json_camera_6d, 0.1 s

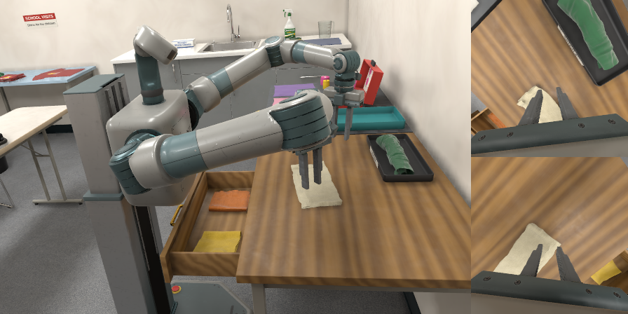R 234 77 1200, 12 90 41, -86 30 -41, 36. L 373 -78 1389, 4 90 43, 81 22 -54, 36. Base. Camera 1497, -9 -90 -42
{"right": {"position": [0.234, 0.077, 1.200], "rotation": [0.492, 0.307, -0.814, -0.862, 0.302, -0.407], "gripper": 0.036}, "left": {"position": [0.373, -0.078, 1.389], "rotation": [0.579, -0.369, 0.727, 0.815, 0.217, -0.538], "gripper": 0.036}, "base": [0.000, 0.000, 0.000]}

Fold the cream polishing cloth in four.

{"right": {"position": [0.248, 0.076, 1.201], "rotation": [0.352, 0.353, -0.867, -0.930, 0.238, -0.281], "gripper": 0.036}, "left": {"position": [0.356, -0.066, 1.397], "rotation": [0.451, -0.404, 0.796, 0.891, 0.151, -0.429], "gripper": 0.036}, "base": [0.000, 0.000, 0.000]}
